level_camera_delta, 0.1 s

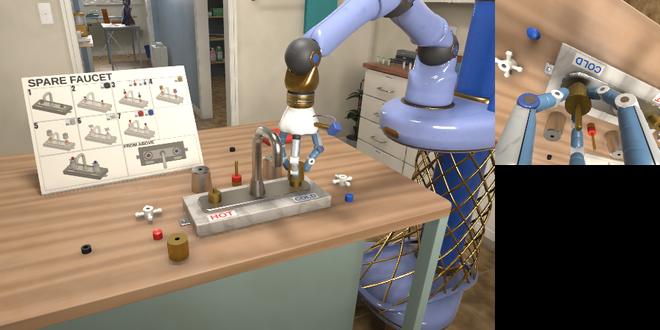R 112 366 794, 0 100 0, -96 0 -28, 32, tips 0 -23 146, 21 13 146, -21 11 147. Base. Camera 1290, 0 41 91, 100 1 0

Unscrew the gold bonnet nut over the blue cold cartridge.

R499499499500444500485t500512495i486491493m518491492 B500500500
